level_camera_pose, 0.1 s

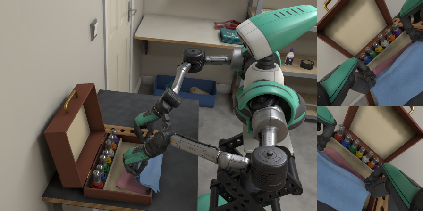R -9 838 1073, 2 100 1, -100 2 6, 0, tips 16 38 123, 26 48 125, 6 49 124, -10 43 56, -22 42 51. L -32 843 884, 1 100 1, 97 0 -25, 0, tips 17 -35 123, 25 -47 125, 7 -45 124, -10 -43 56, -22 -42 51. Base. Camera 931, 3 53 85, 100 -6 0
R498710518502600501400502506000t500500500i500500500m500500500r500500500l500500500 L492711471501600501597500475000t500500500i500500500m500500500r500500500l500500500 B500500500

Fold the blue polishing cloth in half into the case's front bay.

R492714519501600500400501506000t501519493i494489496m499494496l501499500 L486715472500600501597500475000t500484494i495510495m498507496
